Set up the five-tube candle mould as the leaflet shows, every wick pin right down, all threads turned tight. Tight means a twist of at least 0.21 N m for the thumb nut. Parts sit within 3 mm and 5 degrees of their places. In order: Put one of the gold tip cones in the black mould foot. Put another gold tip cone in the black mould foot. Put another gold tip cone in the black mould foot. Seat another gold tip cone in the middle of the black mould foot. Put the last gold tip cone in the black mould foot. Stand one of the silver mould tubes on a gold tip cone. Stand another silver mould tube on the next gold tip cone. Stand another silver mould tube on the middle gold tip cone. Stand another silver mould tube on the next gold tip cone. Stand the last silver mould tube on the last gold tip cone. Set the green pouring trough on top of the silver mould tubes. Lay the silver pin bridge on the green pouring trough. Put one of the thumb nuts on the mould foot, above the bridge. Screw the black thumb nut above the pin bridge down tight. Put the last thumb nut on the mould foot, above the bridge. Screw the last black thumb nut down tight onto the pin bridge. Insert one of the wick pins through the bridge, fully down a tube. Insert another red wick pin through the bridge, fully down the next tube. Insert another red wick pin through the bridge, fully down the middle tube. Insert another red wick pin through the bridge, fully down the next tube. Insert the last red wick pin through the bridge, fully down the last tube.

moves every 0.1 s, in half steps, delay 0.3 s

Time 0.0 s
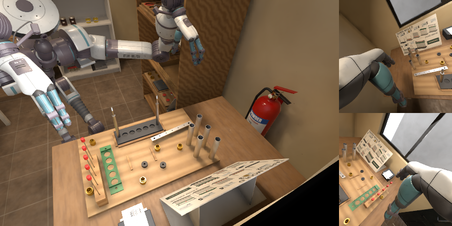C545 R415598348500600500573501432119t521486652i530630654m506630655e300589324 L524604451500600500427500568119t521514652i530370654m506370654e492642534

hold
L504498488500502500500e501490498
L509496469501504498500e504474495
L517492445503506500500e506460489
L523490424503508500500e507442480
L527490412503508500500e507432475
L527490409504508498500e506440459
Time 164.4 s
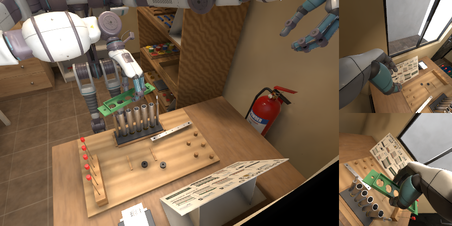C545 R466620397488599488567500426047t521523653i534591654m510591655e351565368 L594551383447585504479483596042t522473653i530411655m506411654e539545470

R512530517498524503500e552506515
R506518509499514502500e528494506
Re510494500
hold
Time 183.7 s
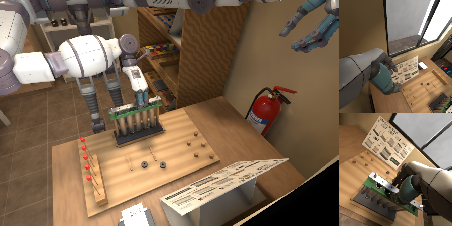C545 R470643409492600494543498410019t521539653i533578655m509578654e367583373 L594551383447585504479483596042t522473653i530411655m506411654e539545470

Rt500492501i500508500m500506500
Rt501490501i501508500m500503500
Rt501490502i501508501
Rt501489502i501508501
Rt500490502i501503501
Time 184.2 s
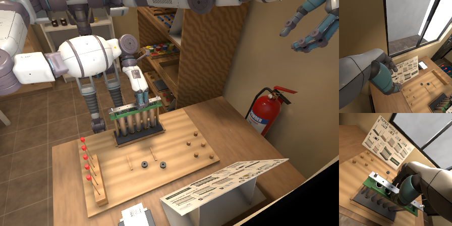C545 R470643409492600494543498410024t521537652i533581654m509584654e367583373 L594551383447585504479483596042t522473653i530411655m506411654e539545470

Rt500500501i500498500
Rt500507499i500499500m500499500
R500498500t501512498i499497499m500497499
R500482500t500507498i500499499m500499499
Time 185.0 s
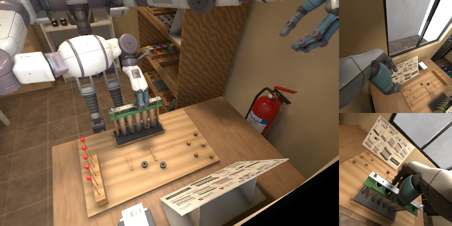C545 R470642409492600495543498410028t522536652i533586654m509582653e367582373 L594551383447585504479483596042t522473653i530411655m506411654e539545470

R502504406504496498500e443494489
R503528397504496495500e445506493
R504548402504496495500e451518495
R505564411504496495500e460528500
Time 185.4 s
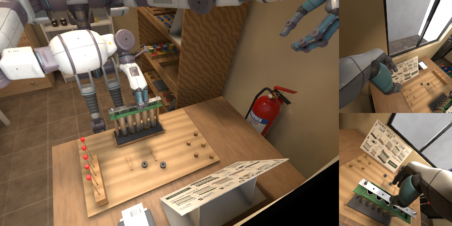C545 R470636400494600495545499411041t521528653i533589655m509589654e361577371 L594551383447585504479483596042t522473653i530411655m506411654e539545470

R509570416502496494500e468530503
R509578419502494494500e475534506
R509582426501494496500e484538508
R508590433501496496500e493542510
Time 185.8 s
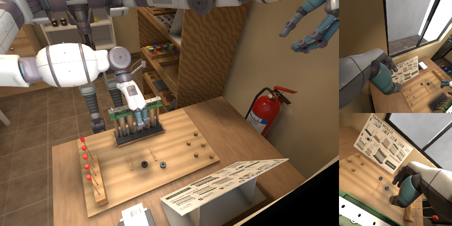C545 R471645380496600499548501412041t521527653i534589655m509589654e351580370 L594551383447585504479482596042t522473653i530411655m506411654e539546470

R511592440501496496500e497544510
R510600454501496496500e502548514
R508600470e506548515
R504580485e506542515
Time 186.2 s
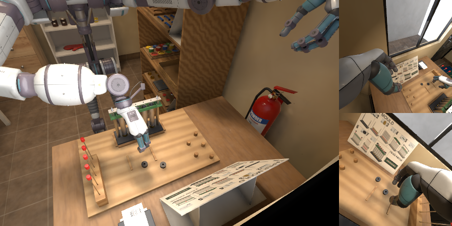C545 R474661364498600500551501414041t521527653i534589655m509589654e348587371 L594551383447585504479483596042t522473653i530411655m506411654e539546470

R499558494e503532512
R500532500e500518507
hold
hold
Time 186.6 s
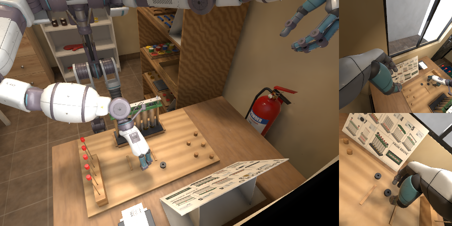C545 R475681357499600501552502415041t521527653i534589655m509589654e350596374 L594551383447585504479483596042t522473653i530411655m506411654e539546470

hold
R511512506
R519524512t501503500i500498500m500498500
R516532512t501507500i500495500m500495500
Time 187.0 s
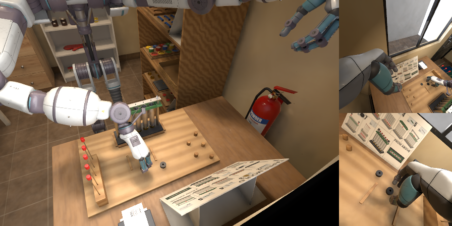C545 R475685357500600501552501415041t521527653i534589655m509589654e350598375 L594551383447585504479483596042t522473653i530411655m506411654e539545470

R506532502i500495500
R500520500t500505500i500495500m500495500
R498506499t500504500i500495500m500495500
Ri500495500m500495500
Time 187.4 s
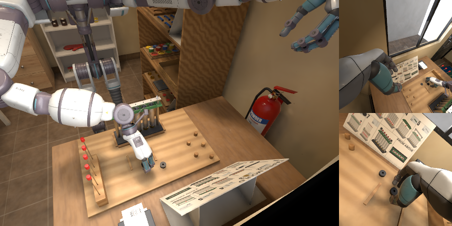C545 R478689358500600501552501415037t521530653i534587655m509587654e353601376 L594551383447585504479483596042t522473653i530411655m506411654e539546470

Rt500504500i500495500m500495500
Rt499505500i500494500m500495500
Rt499500500i500494500m501500500
Ri500494500
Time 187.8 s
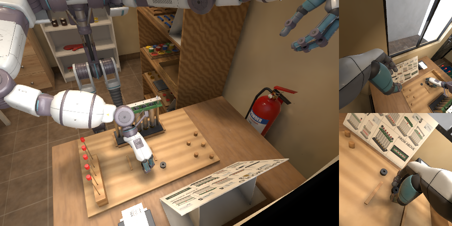C545 R478691358500600501552501415025t522535653i534580655m509581654e353603377 L594551383447585504479483596042t522473653i530411655m506411654e539545470

Rt500508498i500497499m500496499
Rt501516496i499495498m499492498
Rt502522494i498493497m499491497
Rt502520494
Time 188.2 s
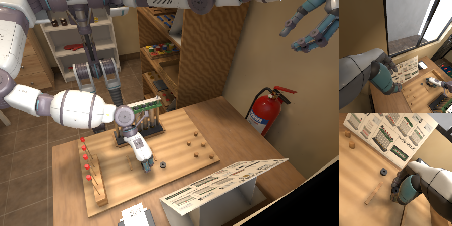C545 R478691358500600501552501415022t521535654i534575655m509580655e353603377 L594551383447585504479483596042t522473653i530411655m506411654e539545470

Ri499492497m500491496
hold
hold
hold
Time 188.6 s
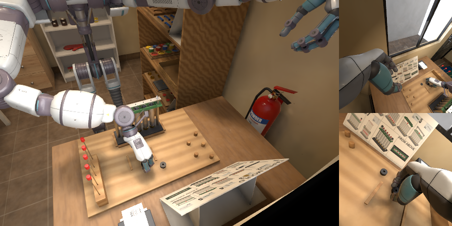C545 R478691358500600501552501415019t521537653i533575655m509578655e353603377 L594551383447585504479483596042t522473653i530411655m506411654e539545470

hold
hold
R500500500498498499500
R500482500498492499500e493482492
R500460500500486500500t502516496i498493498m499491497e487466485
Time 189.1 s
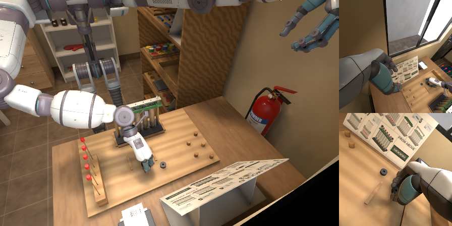C545 R478691358500600501552501415019t521538653i534575654m510579655e353603377 L594551383447585504479483596042t522473653i530411655m506411654e539545470

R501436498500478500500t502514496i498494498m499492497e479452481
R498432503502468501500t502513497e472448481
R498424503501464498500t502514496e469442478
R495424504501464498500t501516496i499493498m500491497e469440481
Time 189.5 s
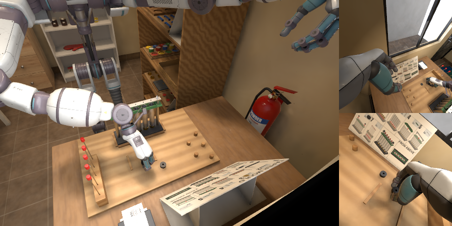C545 R478685358500600500558500419019t522537653i534575655m509579655e352599376 L594551383447585504479483596042t522473653i530411655m506411654e539545470

R495426506502464501500t501518495i499493498m500490496e472440484
R495424506502464501500t500518495e474438485
R492424514502462501500e473438487
R485424519502462501500e469440488
